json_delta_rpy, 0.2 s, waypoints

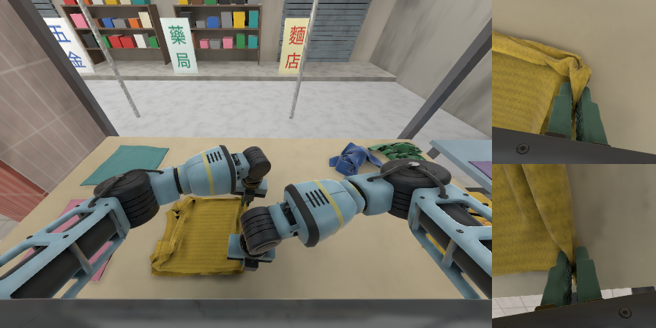R 298 3 853, 0 15 -99, -3 -99 -15, 7. L 489 2 852, -1 14 -99, -3 -99 -14, 7. Base. Head 0 45. Camera 154 0 1390, 71 0 -71, 0 -100 0

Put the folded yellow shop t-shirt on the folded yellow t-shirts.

{"right": {"position": {"x": 1.2, "y": 22.2, "z": 53.1}, "rotation": {"roll": 1.0, "pitch": -0.4, "yaw": 0.8}, "grip": 0.06}, "left": {"position": {"x": 2.4, "y": 14.8, "z": 52.6}, "rotation": {"roll": 1.5, "pitch": -0.1, "yaw": 1.2}, "grip": 0.04}, "base": {"forward": -0.1, "left": -0.5, "turn_left": 0.0}}
